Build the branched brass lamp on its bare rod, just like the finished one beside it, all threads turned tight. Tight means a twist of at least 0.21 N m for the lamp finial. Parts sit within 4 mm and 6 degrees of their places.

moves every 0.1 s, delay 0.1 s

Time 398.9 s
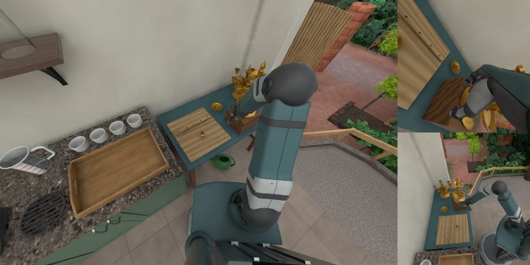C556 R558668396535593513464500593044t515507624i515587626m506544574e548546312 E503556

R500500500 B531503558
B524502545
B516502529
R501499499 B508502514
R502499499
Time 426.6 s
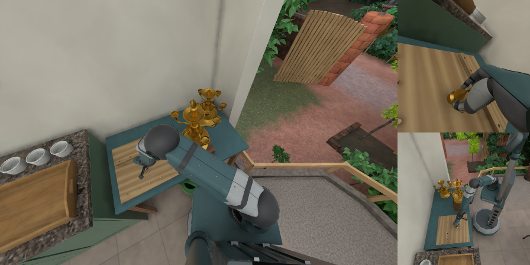C556 R409709326500600500411500546016t515525625i515569626m507543574e474579296 E503556

Rt500505500i500493500
Rt500502499i500495498
Rt500508498i501492497m500500498
Rt501513496i502488496m500500497
Rt501514496i502487496m500500497
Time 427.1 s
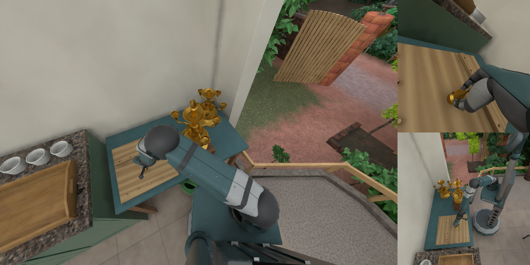C556 R409709326500600500411500546012t515527624i515565625m507543573e474579296 E503556

Rm500500497
Rm500500497
Rm500500497
Rm500500497
hold
R500497500m500500497
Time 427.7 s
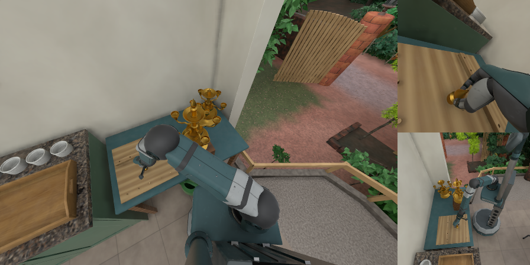C556 R409709326500600500411500546011t515528624i515565625m507544567e474579296 E503556

R500491500
R500481500m500500497
R500469500
R503458504500501500500
R508449512500503500500m500501499
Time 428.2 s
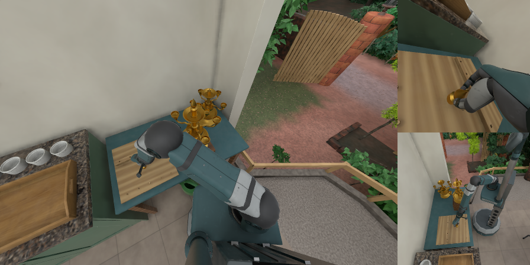C556 R409699326500600500411500546011t515528624i515565625m507544564e477573295 E503556

R513447521500505500500
R518449529500507500500
R522453535500508499500
R525456538500508499500
R526457540500509499500
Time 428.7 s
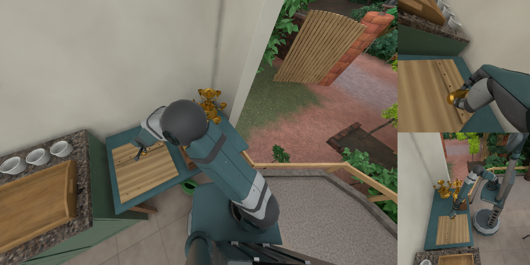C556 R420670342500600500418500558012t515528624i515565625m507545563e495553294 E503556

R526458540500509500500
R527459541500509500500
R528459541500509499500
R529459541500509499500
R531461541500509499500
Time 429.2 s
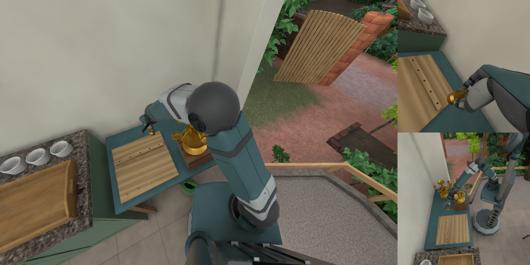C556 R432650361500600500428500569012t515528624i515565625m507545563e506546295 E503556

R532463542500510500500
R534464542500510500500
R537468541500510499500
R540472541500510499500
R543477542500510500500
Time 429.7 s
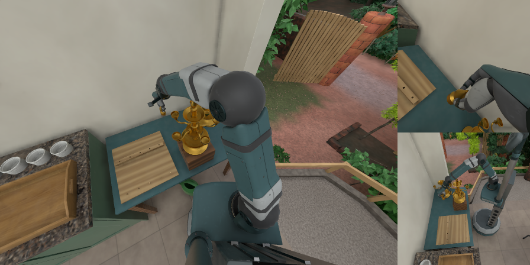C556 R450631383501600499442501582012t515528624i515565625m507545563e516542297 E503556

R546482542501511500500
R549488540501511500500
R551493539500511500500
R552497538500511500500
R552499538501510500500
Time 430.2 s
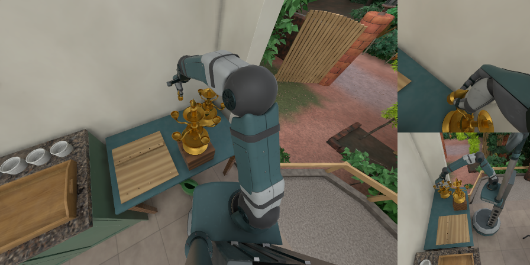C556 R475624405500600499460501592012t515528624i515565625m507545563e523543303 E503556

R553500537501510500500
R553500537501510500500
R552500537501510500500
R551500536501509500500
R546501532501508500500
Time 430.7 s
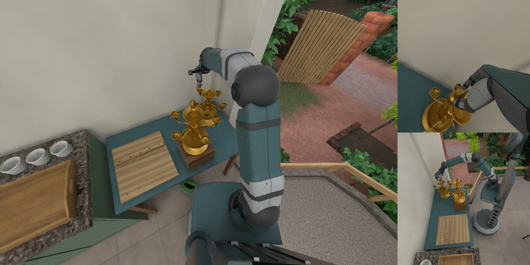C556 R503624424500600500479500598012t515528624i515565625m507545563e531548313 E503556

R537503526500506500500
R526505519500504500500
R515507510501502500500
R507506504501501500500
hold
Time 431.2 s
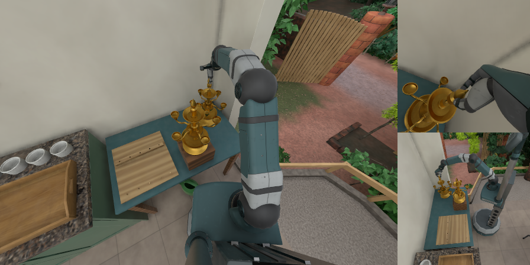C556 R517627435500600500487500599012t515528624i515565625m507545563e535555321 E503556

R501500500
hold
hold
hold
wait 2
R500503500
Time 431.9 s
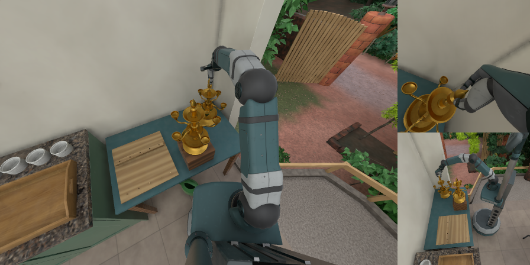C556 R518627435500600500487500599012t515528624i515565625m507545563e536555321 E503556

R500507500500501501500
R500510500
R501512500500501501500
R501512499
R500509499
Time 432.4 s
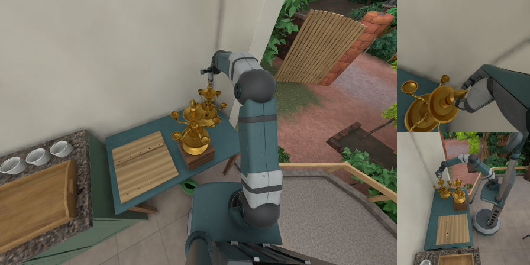C556 R518633435499600500489500599012t515528624i515565625m507545563e536556322 E503556

R500504500
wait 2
Rt501510498i502490498m500500501
Rt500500499i500500499m500500502
Rt500495500i500505500m500500503
Rt496496500i504504500
